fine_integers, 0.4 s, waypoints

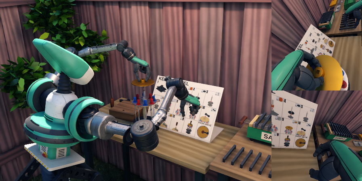R 542 -394 241, 5 16 -99, 94 -34 -1, 34, tips 15 22 124, 24 71 126, 6 71 126, -10 40 66, -22 39 59. L 552 -56 345, -9 -10 -99, -78 62 1, 24, tips 16 -27 124, 24 -65 125, 6 -65 125, -10 -43 56, -22 -42 51. Base. Camera -529 -1230 888, 61 70 -36, 74 -67 -5
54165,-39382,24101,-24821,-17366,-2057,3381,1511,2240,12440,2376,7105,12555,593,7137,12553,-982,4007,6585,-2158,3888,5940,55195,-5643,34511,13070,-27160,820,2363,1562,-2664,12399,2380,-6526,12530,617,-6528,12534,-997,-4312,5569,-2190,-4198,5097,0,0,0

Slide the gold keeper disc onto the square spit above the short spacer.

54072,-39289,24162,-24821,-17371,-2062,3359,1526,2316,12442,2373,7111,12553,590,7144,12549,-985,4026,6585,-2093,3964,5857,55447,-6148,34161,13082,-27213,940,891,1730,-5053,11595,2188,-5262,12146,555,-5352,12054,-1009,-4340,5551,-2136,-4142,5108,-6,-10,2
